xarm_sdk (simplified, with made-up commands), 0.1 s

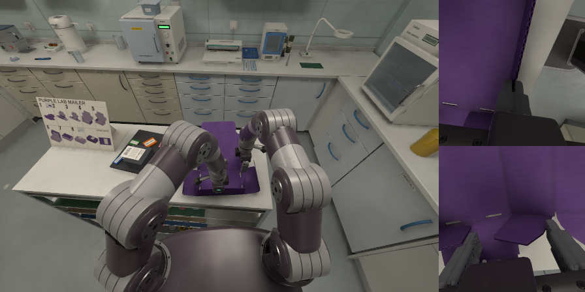R 499 -163 79, 3 0 -100, 100 -2 3, 91. L 357 -25 67, 1 -1 -100, -100 2 -1, 3. Base. Camera 16 -6 816, 63 -4 -77, -7 -100 0
right.set_servo_cartesian([498.7, -162.8, 78.7, 178.5, -0.1, 89.1])
right.set_gripper_position(819)
left.set_servo_cartesian([357.2, -24.7, 67.2, -179.6, -0.5, -91.3])
left.set_gripper_position(23)
base.move(0.0, 0.0, 0.0)

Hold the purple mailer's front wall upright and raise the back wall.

right.set_servo_cartesian([476.8, -162.8, 86.0, 178.9, -0.1, 89.1])
right.set_gripper_position(816)
left.set_servo_cartesian([356.7, -23.2, 57.6, -179.9, -0.4, -90.9])
left.set_gripper_position(0)
